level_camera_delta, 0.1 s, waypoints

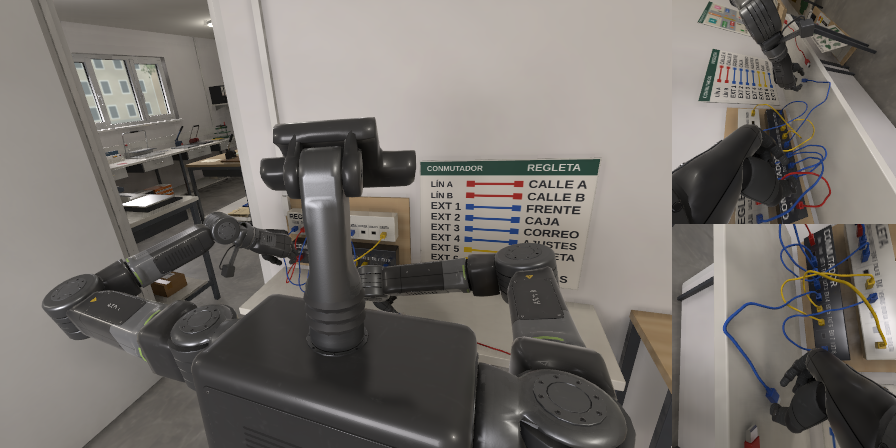R 100 577 789, 52 84 15, -29 0 96, 15, tips 15 26 124, 15 68 125, 7 44 74, -10 40 66, -21 39 60. L -188 432 859, 4 76 64, -100 0 6, 9, tips 15 -30 124, 15 -64 125, 7 -44 75, -10 -40 66, -21 -39 60. Base. Camera 1456, -4 36 93, 99 10 0

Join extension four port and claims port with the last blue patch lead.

R500511500500498500501t500500500i500501500m500499499r500500498l500500500 L500500500500500500501t500500500i499500500m500500500r500500500l500500500 B500501500
